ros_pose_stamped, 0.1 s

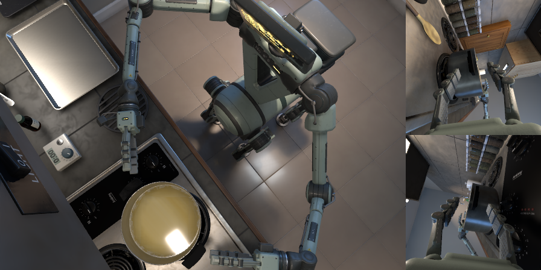R 702 37 1028, 53 85 0, 0 0 -100, 70. L 653 386 1028, 74 -67 0, 0 0 100, 68. Camera 597 249 1863, -14 -19 -97, -80 61 0
right_pose: {position: {x: 0.7020, y: 0.0365, z: 1.0280}, orientation: {x: -0.681, y: 0.192, z: -0.194, w: 0.679}}
right_gripper: {position: 0.0695}
left_pose: {position: {x: 0.6534, y: 0.3857, z: 1.0281}, orientation: {x: 0.647, y: 0.286, z: 0.287, w: 0.645}}
left_gripper: {position: 0.0679}

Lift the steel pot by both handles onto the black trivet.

right_pose: {position: {x: 0.7171, y: 0.0615, z: 1.0231}, orientation: {x: -0.681, y: 0.194, z: -0.195, w: 0.679}}
right_gripper: {position: 0.0415}
left_pose: {position: {x: 0.6745, y: 0.3673, z: 1.0231}, orientation: {x: 0.647, y: 0.287, z: 0.288, w: 0.645}}
left_gripper: {position: 0.0436}
